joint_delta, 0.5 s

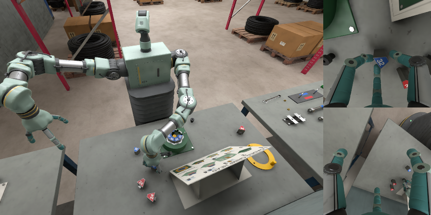R joints -14 112 21 95 -106 115 65, 385 -521 1153, 0 0 -100, 0 100 0, 142, tips 0 -82 147, 71 41 147, -71 41 147. L joints 78 -11 -89 52 -134 104 50, 540 -117 892, 0 0 -100, 94 33 0, 34, tips 0 41 147, 15 -9 147, -15 -9 146. Torso joints 403. Base. Camera 860 -168 1702, -65 21 -73, 30 95 0

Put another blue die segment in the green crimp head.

L500500500500500500500478t500466496i500501500m500502500 B500500500
